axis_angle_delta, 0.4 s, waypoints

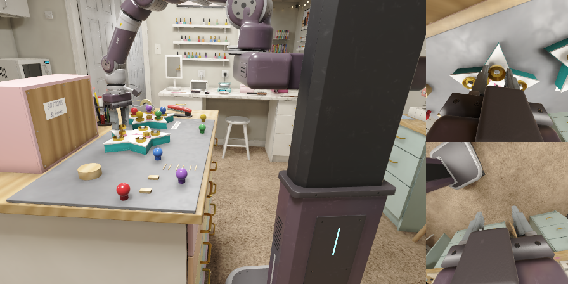R 349 -257 178, 0 0 -100, 98 -22 0, 63. L 294 611 74, 0 -1 -100, 82 -58 1, 38. Base. Camera -646 351 348, 93 -10 -35, -10 -100 2

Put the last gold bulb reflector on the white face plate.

right position: 0.0 0.0 0.0; rotation: 0.37 -0.93 -0.07 0.1
left position: 0.0 0.0 -1.4; gripper: 3.1
base: 0.0 0.0 0.0
